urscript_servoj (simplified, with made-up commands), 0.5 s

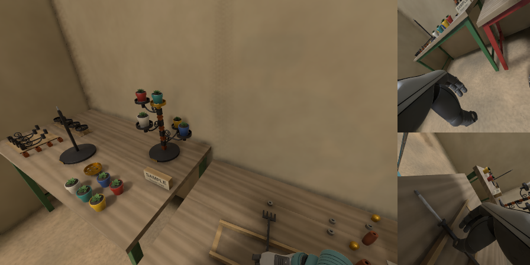R joints -21 52 -10 118 42 -34 -31, 334 -300 680, 19 -15 -97, 62 78 0, 27, tips 15 26 125, 21 68 125, 4 68 125. L joints -55 14 26 102 90 -23 -71, 95 419 611, 0 0 -100, -100 0 0, 49, tips 15 -15 124, 21 -79 126, 4 -79 125. Torso joints 257. Base. Head -15 31. Camera 175 -24 1335, 83 -23 -51, -26 -96 0
right: servoj([-0.3597, 0.9004, -0.1802, 2.0605, 0.7399, -0.5897, -0.5333])
right: rq_move(183)
right: set_thumb([0.015, 0.026, 0.125])
right: set_index([0.021, 0.068, 0.125])
right: set_middle([0.004, 0.068, 0.125])
left: servoj([-0.9545, 0.2385, 0.4503, 1.7804, 1.5733, -0.3945, -1.2437])
left: rq_move(124)
left: set_thumb([0.015, -0.015, 0.124])
left: set_index([0.021, -0.079, 0.126])
left: set_middle([0.004, -0.079, 0.125])
set_torso([0.257])
set_base([0.000, 0.000, 0.0000])
set_head([-0.2671, 0.5373])

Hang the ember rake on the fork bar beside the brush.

right: servoj([-0.2988, 0.8753, -0.2436, 1.9480, 0.7930, -0.5317, -0.6224])
right: rq_move(182)
left: set_thumb([0.015, -0.014, 0.124])
set_base([0.000, 0.000, 0.0003])
set_head([-0.2661, 0.5378])
